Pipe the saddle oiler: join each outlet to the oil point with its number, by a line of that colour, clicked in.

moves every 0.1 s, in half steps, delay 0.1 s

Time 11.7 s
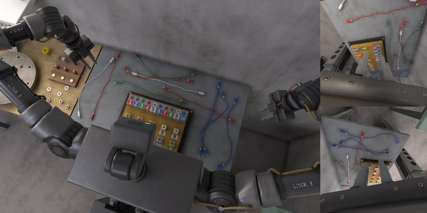C573 R594733310469595496511500401026e627658251 L416733370522595478569500572026e358645340

hold
hold
R500496504 L500496504
R500482502e500482500 L500482502e500482500
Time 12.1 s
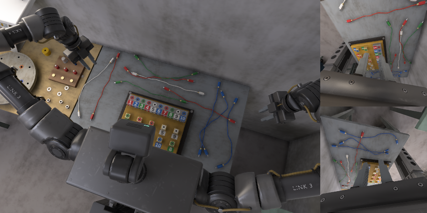C573 R594732309469595496511500401026e627658251 L416732370522595479569500572026e358645340

R500462500e500464500 L500464500e500464500
R500448498e500452500 L500448496e500452498
R500446496e498450500 L500444496e502450498
R500452498e500454500 L500450500e500452498
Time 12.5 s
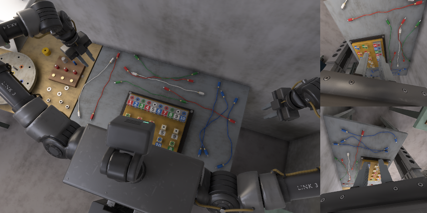C573 R594723309469595497511500401026e627650250 L416723370522595479569500572026e358636339

R500456502e500456500 L500456502e500454500
R500458502e500458500 L500460502e500458502
R500462502e500458500 L500462500e500460502
R500474498e502466502 L500474498e500468504
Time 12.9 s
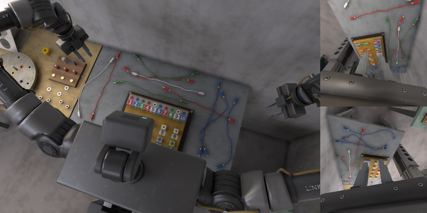C573 R594713309469595497511500401026e627640250 L416713370522595479569500572026e358627339

hold
hold
hold
R500498502 L500498502
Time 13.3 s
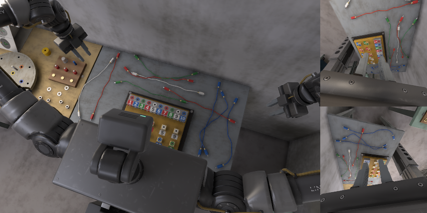C573 R594713309469595496511500401026e627638250 L416713370522595479569500572026e358625340

hold
hold
B508500500
B521500500
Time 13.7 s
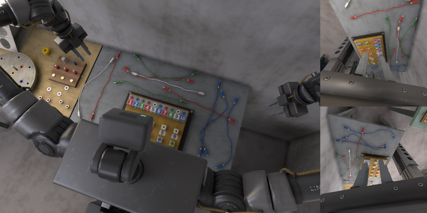C573 R594712310469595497511500401026e628638252 L416712371523595479569499572026e359625341

B533500500
B536500500
B528500500
hold
